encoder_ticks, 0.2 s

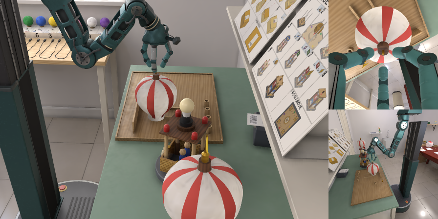R joints 6 13 129 21 -106 161, 442 -3 239, 0 0 -100, -90 -43 0, 37, tips 0 -27 153, 24 14 153, -23 13 152. Torso joints 835. Base. Camera 504 -1227 838, -2 84 -54, 100 3 1
2121,2200,3514,2282,844,3875,37,0,-27,153,24,14,153,-23,13,152,835,0,0,2048

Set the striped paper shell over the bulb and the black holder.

2122,2187,3502,2280,868,3866,35,0,-26,153,23,13,153,-22,13,152,835,0,0,2048
